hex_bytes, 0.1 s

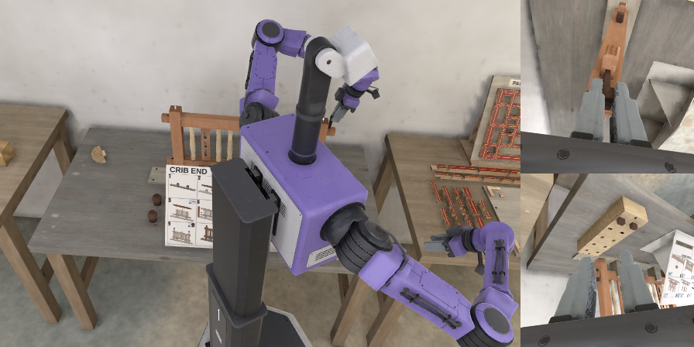R 604 1024 789, -44 76 48, -73 1 -68, 28. L 336 892 1237, -27 96 11, -4 11 -99, 13. Base. Camera 1276, 5 69 72, 100 -7 0

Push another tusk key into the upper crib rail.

800800800800800800B4D8027E98057C480A811FFF800800800
